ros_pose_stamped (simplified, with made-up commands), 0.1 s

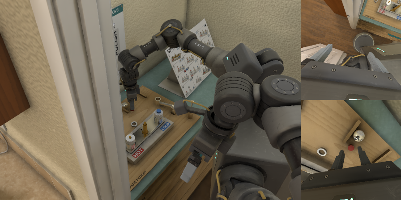R 552 -388 52, -1 0 -100, 40 -91 0, 41. L 196 244 554, 21 2 -98, -36 -93 -10, 110. Base. Camera 217 658 1129, 16 -70 -69, -98 -21 0
right_pose: {position: {x: 0.5520, y: -0.3879, z: 0.0523}, orientation: {x: 0.978, y: 0.207, z: -0.003, w: 0.001}}
right_gripper: {position: 0.0411}
left_pose: {position: {x: 0.1957, y: 0.2438, z: 0.5535}, orientation: {x: -0.977, y: 0.186, z: -0.101, w: 0.030}}
left_gripper: {position: 0.1100}
base: {forward: 0.0000, left: 0.0000, turn_left: 0.000}

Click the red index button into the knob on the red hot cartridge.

right_pose: {position: {x: 0.5520, y: -0.3886, z: 0.0495}, orientation: {x: 0.978, y: 0.207, z: -0.003, w: 0.002}}
left_pose: {position: {x: 0.1957, y: 0.2436, z: 0.5535}, orientation: {x: -0.977, y: 0.186, z: -0.101, w: 0.030}}
